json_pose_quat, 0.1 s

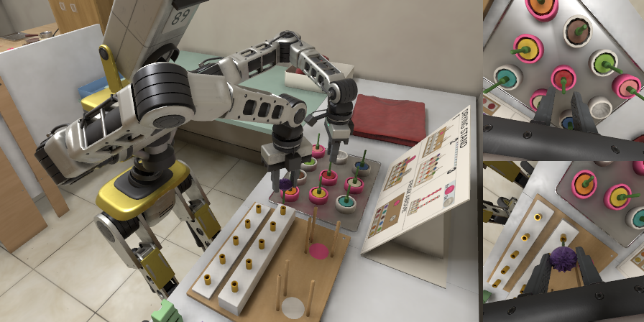R 369 115 957, 0 0 -100, 57 82 0, 39. L 395 363 911, 0 0 -100, -57 82 0, 26. Base. Camera 655 -426 1489, -49 63 -60, 81 59 -4
{"right": {"position": [0.369, 0.115, 0.957], "rotation": [0.001, -0.297, -0.955, -0.001], "gripper": 0.039}, "left": {"position": [0.395, 0.363, 0.911], "rotation": [0.003, 0.296, -0.955, 0.001], "gripper": 0.026}, "base": [0.000, 0.000, 0.000]}

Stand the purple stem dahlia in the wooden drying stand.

{"right": {"position": [0.369, 0.115, 0.937], "rotation": [0.001, -0.298, -0.955, -0.002], "gripper": 0.033}, "left": {"position": [0.395, 0.363, 0.885]}}
